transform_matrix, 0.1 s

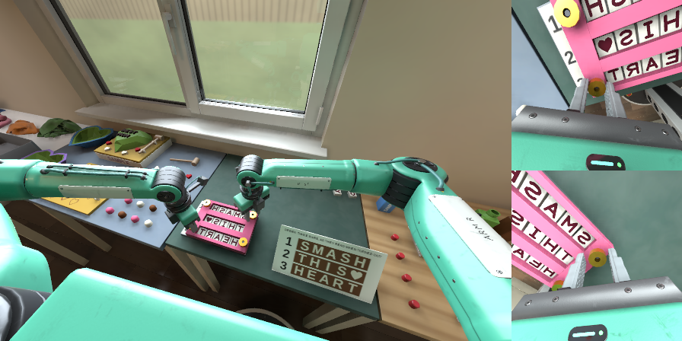R 459 106 57, -1 0 -100, 78 -62 0, 36. L 374 298 55, 1 -1 -100, -56 -83 0, 26. Base. Camera 136 20 587, 71 16 -69, 22 -97 0
right matrix: 0.620 0.784 -0.008 0.459 0.784 -0.620 -0.005 0.106 -0.009 -0.004 -1.000 0.057; gripper: 0.036
left matrix: 0.830 -0.558 0.012 0.374 -0.558 -0.830 -0.009 0.298 0.015 0.001 -1.000 0.055; gripper: 0.026
base: 0.000 0.000 0.000

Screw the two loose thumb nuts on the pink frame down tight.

right matrix: 0.624 0.782 -0.007 0.459 0.782 -0.624 -0.005 0.106 -0.009 -0.002 -1.000 0.057
left matrix: 0.424 -0.906 0.006 0.373 -0.906 -0.424 0.002 0.299 0.001 -0.006 -1.000 0.055; gripper: 0.016
